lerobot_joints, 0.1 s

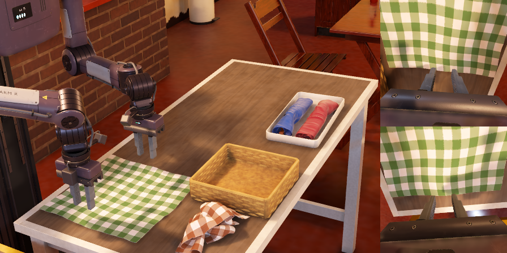R joints 55 47 -83 94 -72 -25 43, 422 -210 67, 0 0 -100, 100 0 0, 35. L joints 0 -2 -19 95 -18 -96 -53, 424 72 67, 0 0 -100, -100 0 0, 34. Torso joints 859. Base. Camera 1331 -1138 905, -47 76 -45, 86 50 -6
{"right_j1.pos": 55.2, "right_j2.pos": 46.6, "right_j3.pos": -83.2, "right_j4.pos": 94.4, "right_j5.pos": -71.8, "right_j6.pos": -24.5, "right_j7.pos": 42.5, "right_grip.pos": 32, "left_j1.pos": 0.2, "left_j2.pos": -1.8, "left_j3.pos": -18.9, "left_j4.pos": 95.3, "left_j5.pos": -18.3, "left_j6.pos": -96.1, "left_j7.pos": -53.0, "left_grip.pos": 31, "t1.pos": 858.7, "forward.pos": 0.0, "left.pos": 0.0, "turn_left.pos": 0.0}

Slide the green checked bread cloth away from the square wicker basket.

{"right_j1.pos": 52.9, "right_j2.pos": 44.3, "right_j3.pos": -84.4, "right_j4.pos": 90.1, "right_j5.pos": -67.6, "right_j6.pos": -25.7, "right_j7.pos": 39.5, "right_grip.pos": 32, "left_j1.pos": 0.5, "left_j2.pos": -0.3, "left_j3.pos": -19.5, "left_j4.pos": 91.1, "left_j5.pos": -18.2, "left_j6.pos": -91.4, "left_j7.pos": -52.4, "left_grip.pos": 31, "t1.pos": 858.8, "forward.pos": -0.2, "left.pos": 0.2, "turn_left.pos": 0.0}
